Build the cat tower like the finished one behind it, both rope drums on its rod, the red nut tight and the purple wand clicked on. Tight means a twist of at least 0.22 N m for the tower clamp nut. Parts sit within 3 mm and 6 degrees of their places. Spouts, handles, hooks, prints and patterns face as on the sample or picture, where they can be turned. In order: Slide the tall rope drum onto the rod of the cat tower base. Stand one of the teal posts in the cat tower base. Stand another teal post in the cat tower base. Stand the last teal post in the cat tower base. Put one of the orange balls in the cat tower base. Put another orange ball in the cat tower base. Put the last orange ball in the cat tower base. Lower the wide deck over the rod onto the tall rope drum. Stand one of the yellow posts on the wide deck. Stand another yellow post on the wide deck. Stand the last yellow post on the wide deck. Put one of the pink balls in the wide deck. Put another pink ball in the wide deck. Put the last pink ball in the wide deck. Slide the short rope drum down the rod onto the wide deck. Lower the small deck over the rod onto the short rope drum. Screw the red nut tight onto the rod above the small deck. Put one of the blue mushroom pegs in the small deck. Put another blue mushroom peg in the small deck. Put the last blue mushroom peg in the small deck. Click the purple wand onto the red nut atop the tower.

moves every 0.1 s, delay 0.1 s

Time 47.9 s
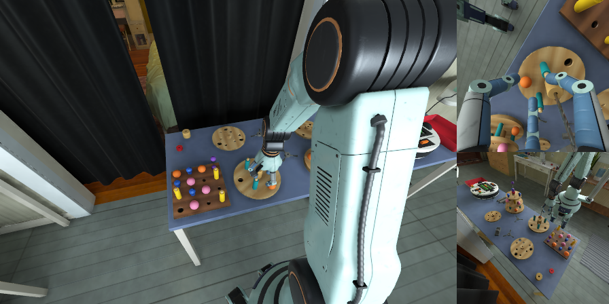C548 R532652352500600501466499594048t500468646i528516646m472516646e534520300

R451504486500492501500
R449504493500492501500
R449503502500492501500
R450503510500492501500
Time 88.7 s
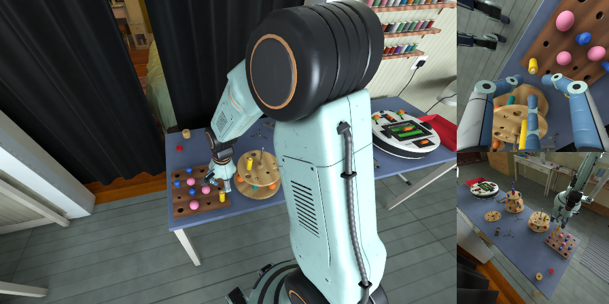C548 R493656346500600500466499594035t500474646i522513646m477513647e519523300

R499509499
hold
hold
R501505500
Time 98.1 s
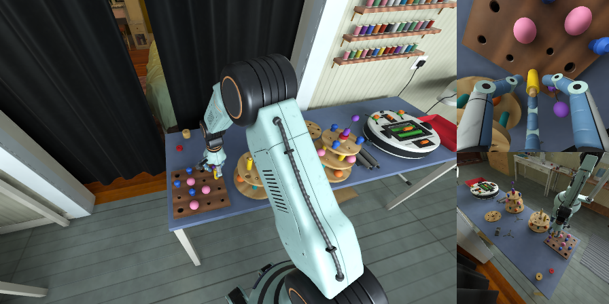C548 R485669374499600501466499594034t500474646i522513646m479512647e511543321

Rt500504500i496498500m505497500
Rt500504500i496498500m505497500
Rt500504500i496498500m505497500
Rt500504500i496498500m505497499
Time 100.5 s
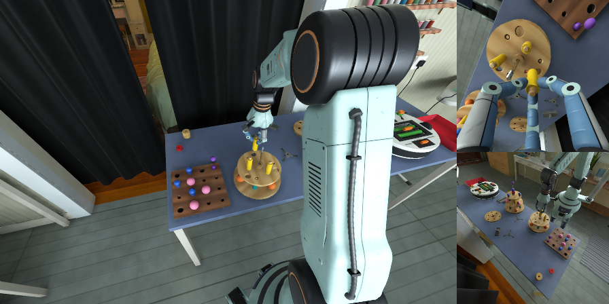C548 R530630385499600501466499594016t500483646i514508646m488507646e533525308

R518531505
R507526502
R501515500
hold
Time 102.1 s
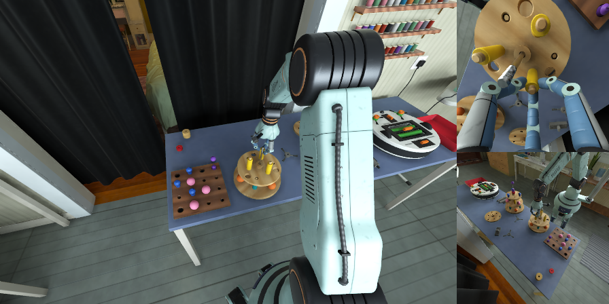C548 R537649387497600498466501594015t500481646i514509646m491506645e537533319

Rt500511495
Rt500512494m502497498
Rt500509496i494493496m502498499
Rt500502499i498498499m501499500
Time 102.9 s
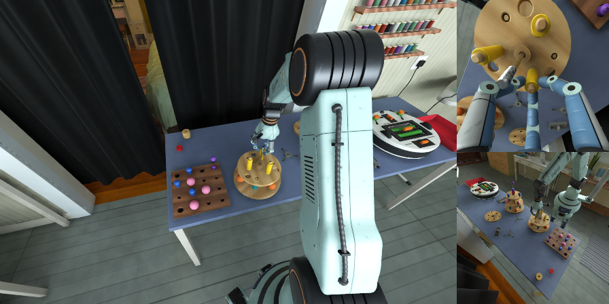C548 R537648387497600498466501594020t500477647i516510646m489507645e537533319

Rt500498500i505503500m491505501
hold
R500498500
R500488500t500501500
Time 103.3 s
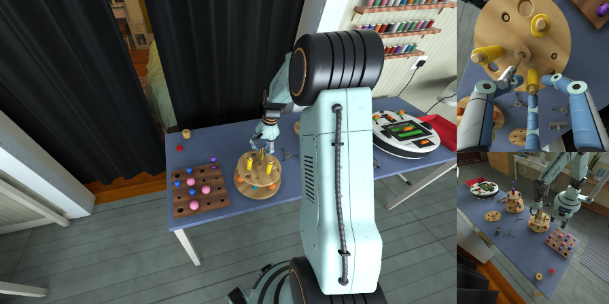C548 R537648387497600498466501594033t500474647i522513646m480512646e537533319

R500475500
R500462499500501500500
R497454498500502500500
R490453493500502499500
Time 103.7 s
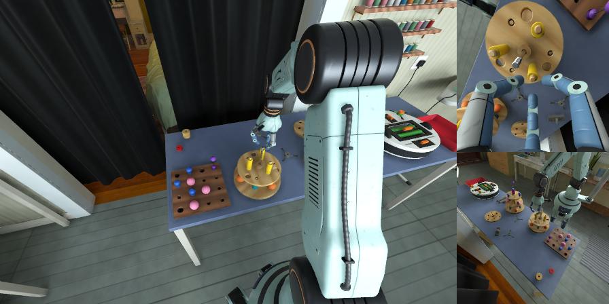C548 R537636387497600498467501594033t500475647i522513646m479512646e537529315

R481462487500502499500
R470485480500502500500
R463507475500502500500t500493500i506503500m493504500
R461520474500502500500
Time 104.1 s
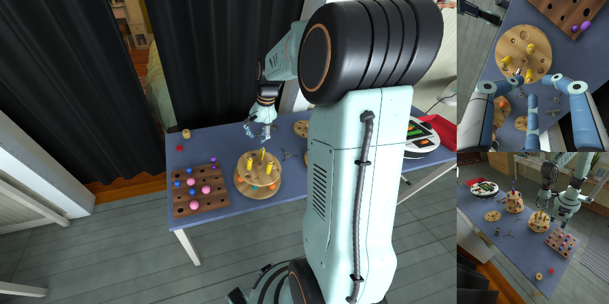C548 R527624380498600499470500595034t500475647i522513646m479512646e535522305

R462526475500502500500t500494500
R464528475500502500500
R464528475500502500500t500499500
R464527476500502500500
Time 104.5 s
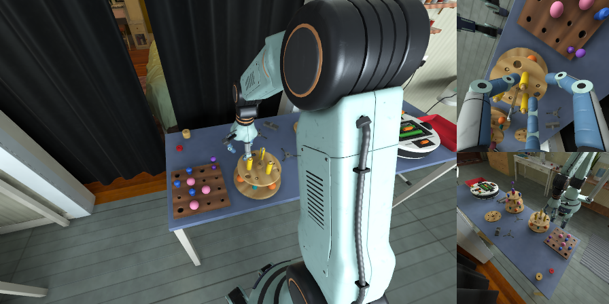C548 R510635369499600499473500596047t500468647i527516646m472516646e529521301

R463528476500502500500
R464528475500502500500
R464527475500502501500
R464527475500502501500
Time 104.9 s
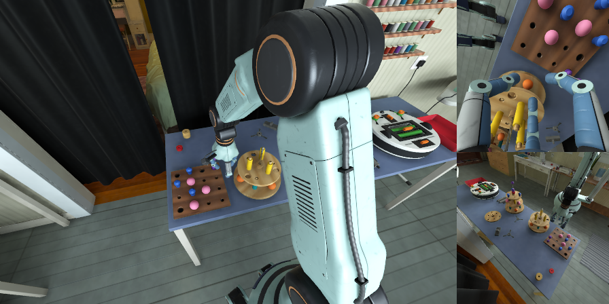C548 R494648358499600499476500597048t500468647i528516646m472516646e521524302

R464527476500502500500
R464528476500502500500
R463528475501502500500
R464527476501502501500
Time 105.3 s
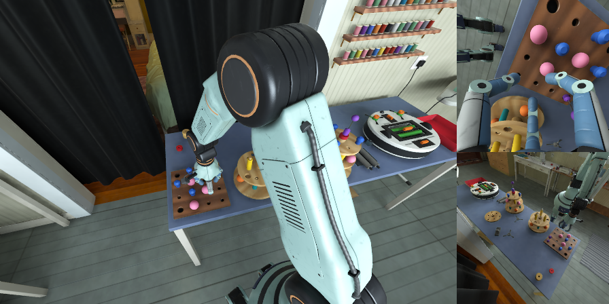C548 R478660348500600500480500598048t500468647i528516646m472516646e511528304

R466526477500502501500
R474520482500502500500
R482514488
R491506494
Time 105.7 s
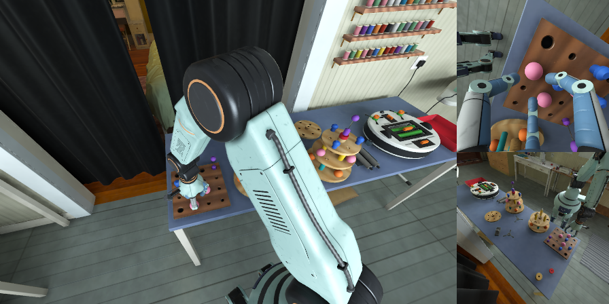C548 R465670339501600500483500598048t500468647i528516646m472516646e500535305

R497502498
hold
hold
R501505501
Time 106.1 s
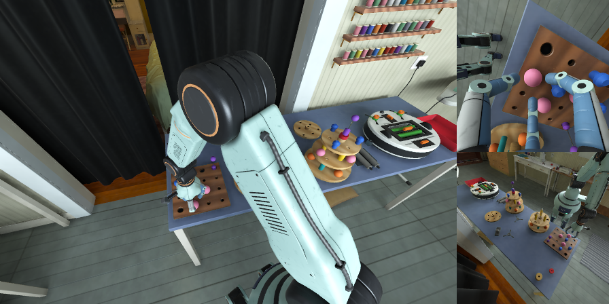C548 R463671338500600500483500598048t500468647i528516646m472516646e498536305

R501511501
R500514501
R499514500
R500513500
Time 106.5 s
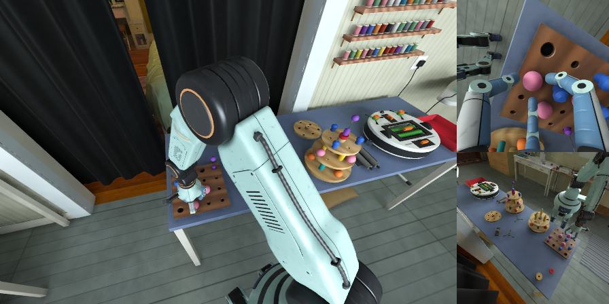C548 R463676338500600500483500598048t500468647i528516646m472516646e497539307

R500510500
R500506500
hold
hold
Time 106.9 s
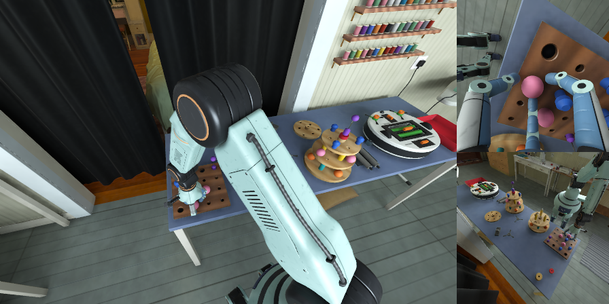C548 R463680338500600500483500598048t500468647i528516646m472516646e495542309

Rt500505500i496498500m504498500
hold
Rt500505500m504498500
Rt500505500i496498500m504498500
Rt500505500m504498500
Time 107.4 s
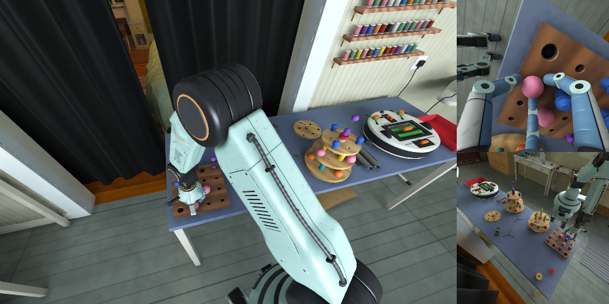C548 R463680338500600500483500598040t500472647i524514646m476514646e495542309

Rt500501500i496498500m504498500
Rt500499500i499499500m501499500
Rt500505498i495497498m505497498
Rt500510496i491495496m509494496
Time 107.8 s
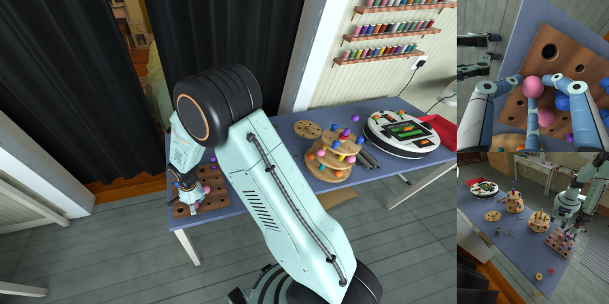C548 R463680338500600500483500598036t500473647i522513647m478513647e495542309

Rt500514495i487493494m513492494
R501499500m513492494
R504492501500501500500t500511496i488492495
R508485504500502500500
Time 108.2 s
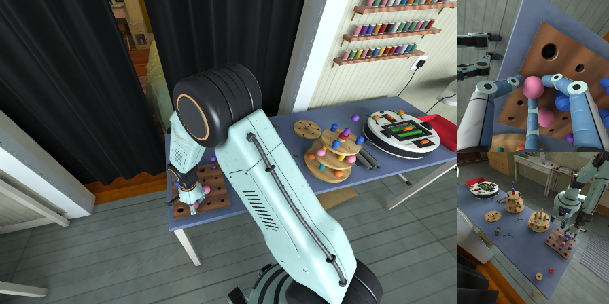C548 R463680338500600500483500598033t500476646i521513646m479513646e495541309

R521481509500503500500
R533480514500505500500
R539480517500505500500
R541480518500505500500
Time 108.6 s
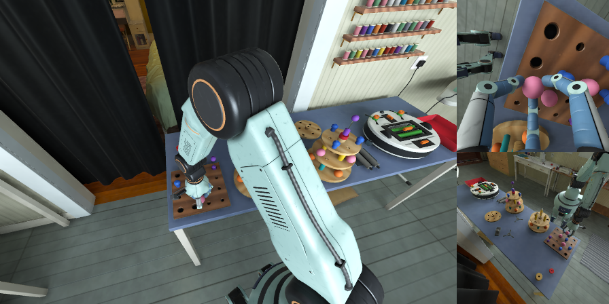C548 R472672342500600501488499599033t500476646i521513646m479513646e503535308

R541480518500505500500
R540480517500505499500
R540480517500505499500
R540480518500505499500
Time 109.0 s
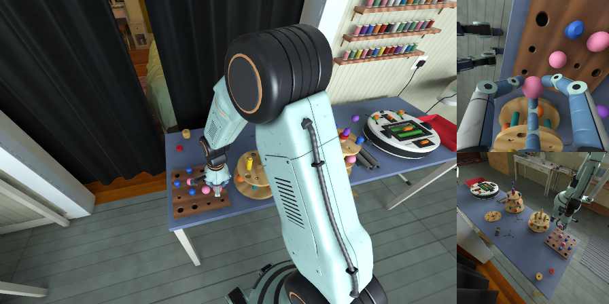C548 R490663349499600501495499600033t500476646i521513646m479513646e515528306

R540480518500505499500
R541480518500506500500
R540482517500505500500
R538486517500505499500
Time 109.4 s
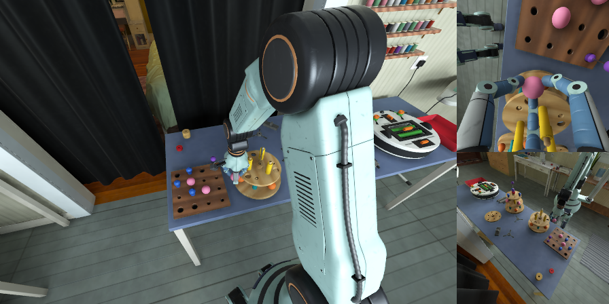C548 R508654357499600500503500600033t500476646i521513646m479513646e525524304

R525500512500504499500
R512512506500503499500
R504511502
R501504500
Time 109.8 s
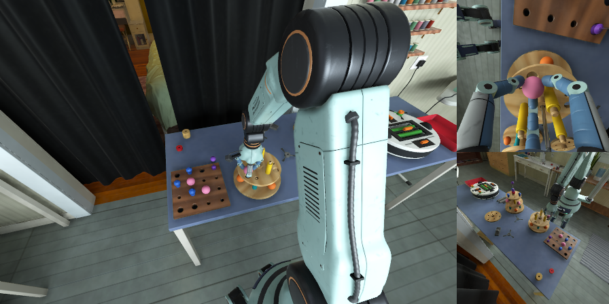C548 R520653362499600500509500600033t500476646i521513646m479513646e529524306

hold
hold
R499505499
R499510499
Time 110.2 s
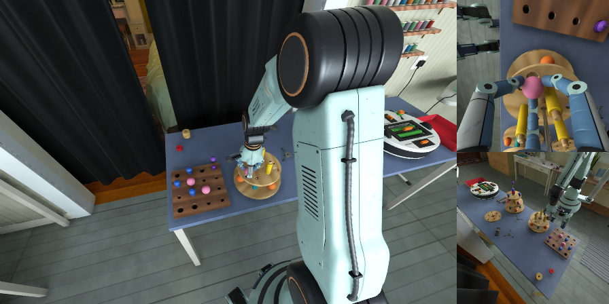C548 R520654362500600500510500600033t500476646i521513646m479513646e529525307

R500511499
R500509500
R500505500
R500502500
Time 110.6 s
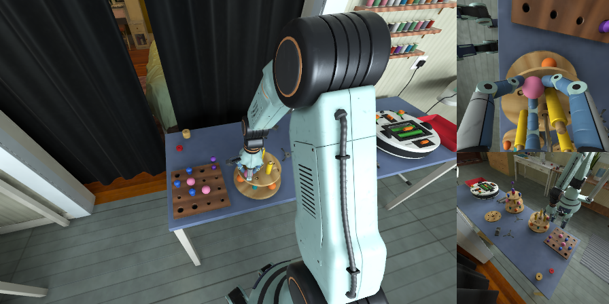C548 R520658362500600500510500600033t500476646i521513646m479513646e528527310

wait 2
Rt500505498i494495497m507496497
Rt500501500i499500500m501500500
Rt500498500i502501500m498501500
Rt500496500i503502500m496502500
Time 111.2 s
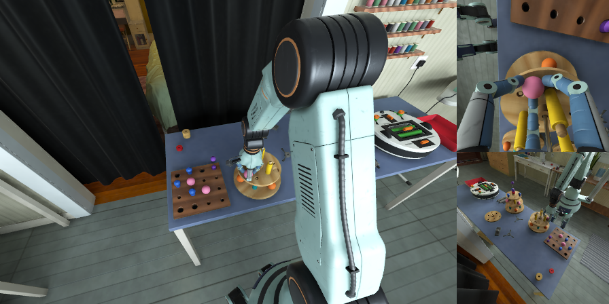C548 R520659362500600500510500600035t500475646i522513646m478514647e528527310

Rt500494500i505502500m495502500
Rt500494500i505502500
Ri503501500
Rt500499500
